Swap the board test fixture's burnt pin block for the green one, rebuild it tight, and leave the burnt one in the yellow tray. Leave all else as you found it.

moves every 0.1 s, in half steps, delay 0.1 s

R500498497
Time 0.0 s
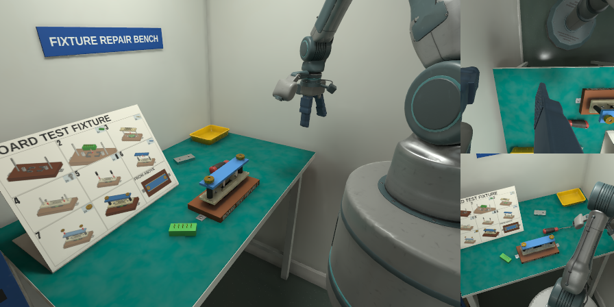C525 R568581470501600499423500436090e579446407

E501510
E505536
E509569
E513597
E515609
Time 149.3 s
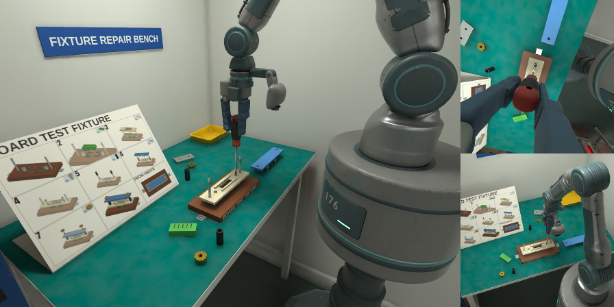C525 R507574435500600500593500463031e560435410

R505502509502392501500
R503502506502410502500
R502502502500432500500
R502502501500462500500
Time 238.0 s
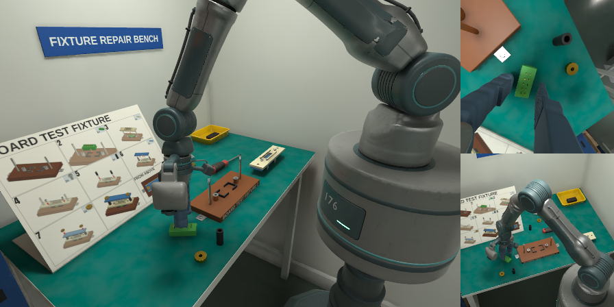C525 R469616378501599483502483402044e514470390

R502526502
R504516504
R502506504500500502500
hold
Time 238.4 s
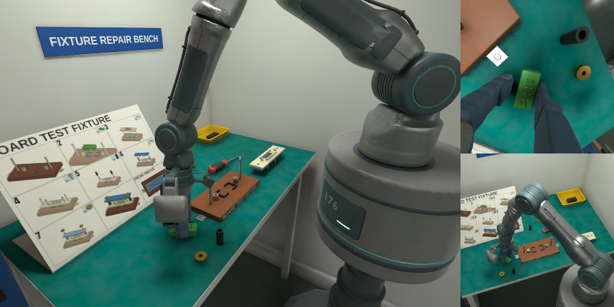C525 R469622378501599483501483401043e512474390

hold
R504498498500500500482
hold
hold
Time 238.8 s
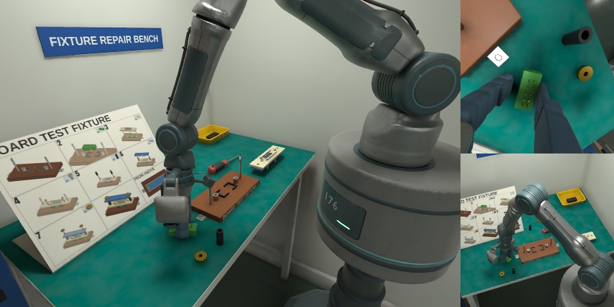C525 R469622378500599483501483401032e512474390

hold
hold
hold
R502474500
R504448504500498500500
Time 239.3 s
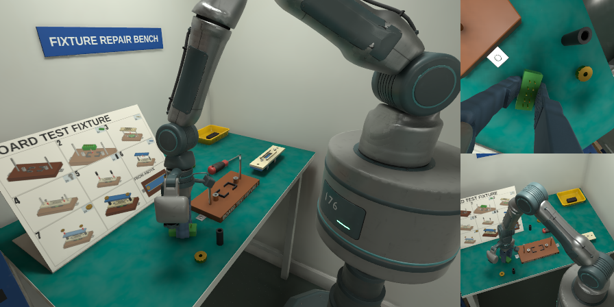C525 R469621378500599483501483401030e513473390

R514424518500488500500
R528414532500478500500
R538402547500468500500
R543396556500464500500
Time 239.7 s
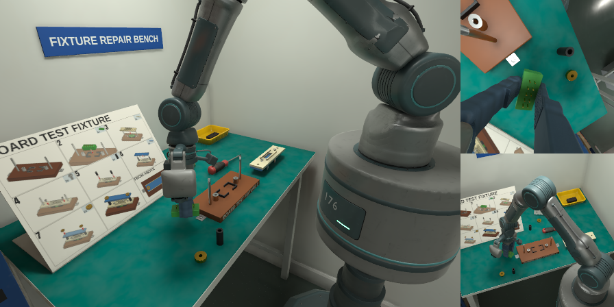C525 R473604385502598483515483403030e523459394

R547396564500460498500
R553402569500456498500
R560420580502448499500
R568446591503440499500
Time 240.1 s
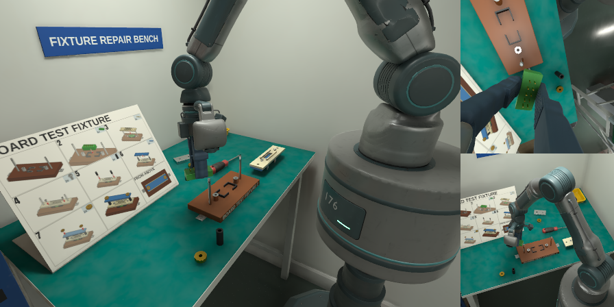C525 R484584399506598484545483412030e538446401

R572488597502436496500
R572526595502438497500
R558558577504450498500
R543574556503464500500
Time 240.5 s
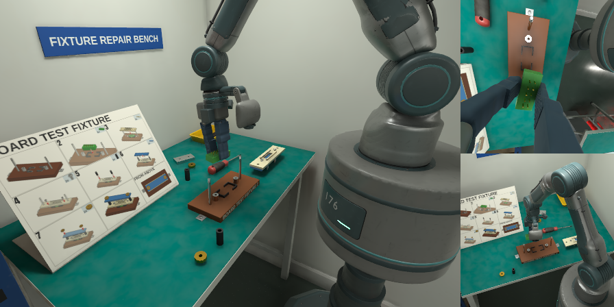C525 R497588418513598488577482438030e540446410

R525584531503480500500
R512586513502490499500
R505580504
R503570501
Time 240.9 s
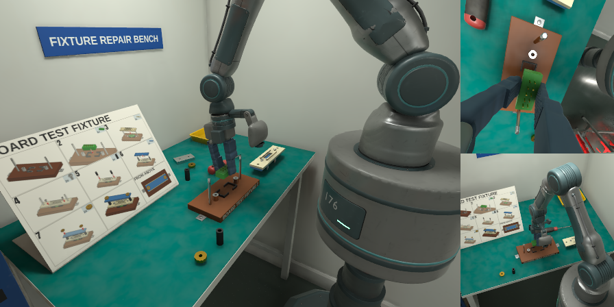C525 R500605422515598490582482446030e530456415

R504554499
R504538499
R502518499
hold
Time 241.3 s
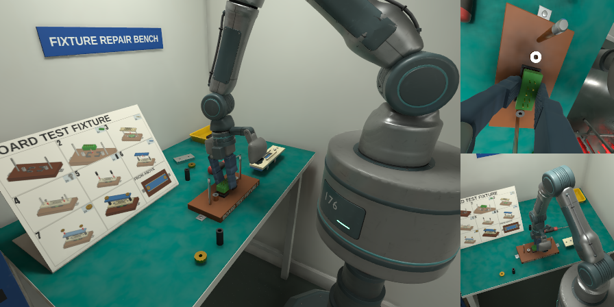C525 R500614422515598490582482446030e524462417

hold
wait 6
R503498501
R503502501
R503504501
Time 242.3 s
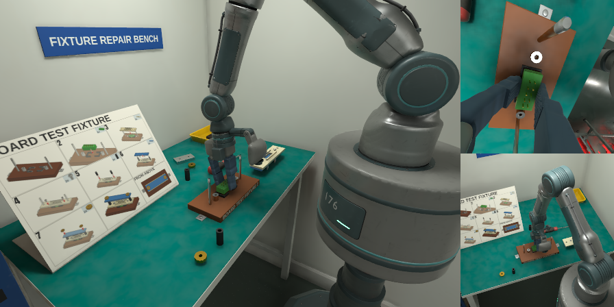C525 R500615422515598490582482446030e524463417

R502504499
R502504499
R502496499
hold
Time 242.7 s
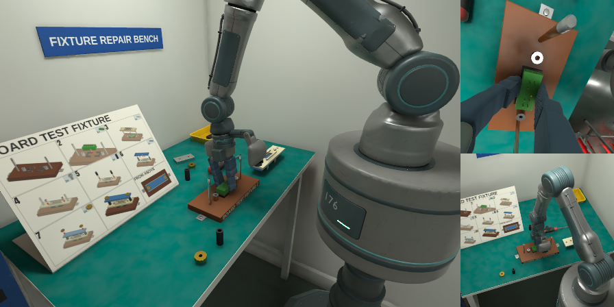C525 R500616423515598490582482446030e523463418

hold
R503498498
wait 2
R502496499
R502494499
hold
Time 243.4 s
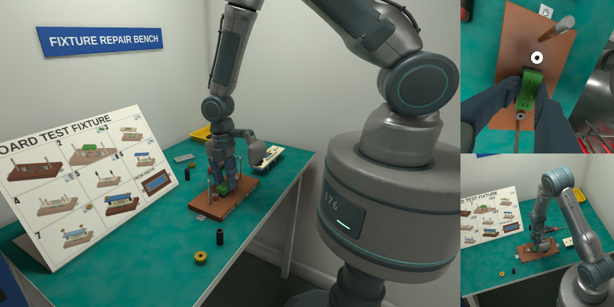C525 R500615422515598490582482446030e524463417

hold
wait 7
R502502499
R502504499
R502506499
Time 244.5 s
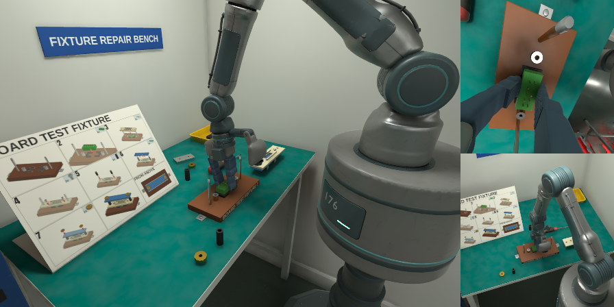C525 R500615422515598490582482446030e523463418

R503504498
hold
R502496499
hold
